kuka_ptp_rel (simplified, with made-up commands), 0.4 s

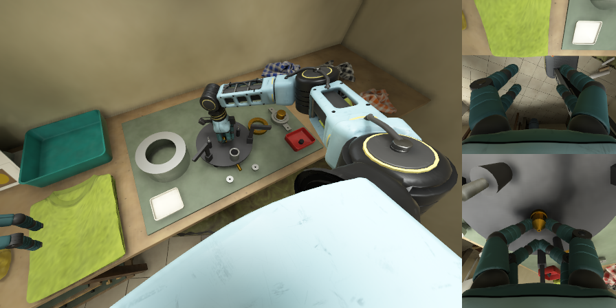R joints 71 43 -94 82 75 -84 82, 479 -272 72, -14 -18 -97, 77 -64 1, 13, tips 19 -14 130, 19 15 130, -19 5 127, -19 -5 127. L joints 98 84 -84 132 -79 98 -48, 346 293 314, 0 -2 -100, -11 -99 2, 62, tips 19 39 131, 19 -39 131, -19 -39 131, -19 39 131. Torso joints 781. Base. Head -34 59. Camera 109 -38 665, 43 -29 -86, -56 -83 0

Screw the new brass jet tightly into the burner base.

R: PTP_REL {A1 -0.30, A2 0.06, A3 0.58, A4 -0.53, A5 0.78, A6 -0.01, A7 3.74}
R: GRIP(0.0)
L: GRIP(62.1)
